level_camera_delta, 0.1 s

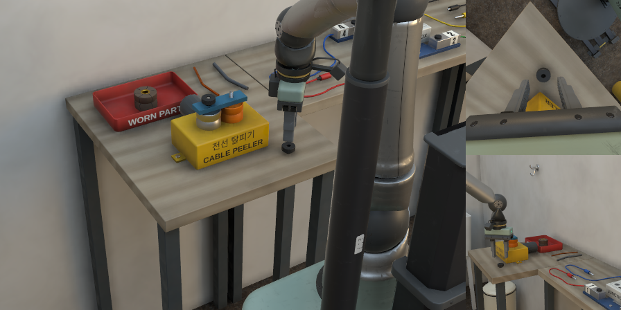R 122 854 1298, 0 100 0, -16 0 -99, 44. Camera 911, 1 58 82, 100 -1 0

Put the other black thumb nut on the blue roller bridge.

R500509500500500500500
